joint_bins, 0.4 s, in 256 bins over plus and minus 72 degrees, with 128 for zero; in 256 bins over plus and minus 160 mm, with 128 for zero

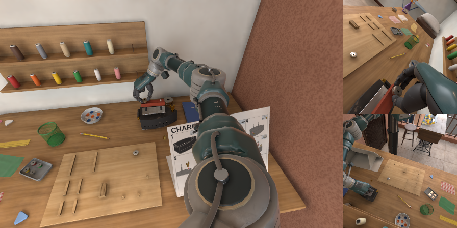R joints 65 66 -68 39 121 -77 -85, 529 -555 177, -1 0 -100, 65 76 -1, 18, tips 15 31 124, 24 64 125, 6 65 125, -10 41 63, -21 40 57. Torso joints 779. Base. Head -60 45. Camera 95 -77 703, 36 -61 -71, -86 -51 0

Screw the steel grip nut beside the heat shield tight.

118 145 126 163 122 165 179 9 128 128 128 128 127 128 128 127 128 128 128 126 128 128 126 128 128 128 128 128 128
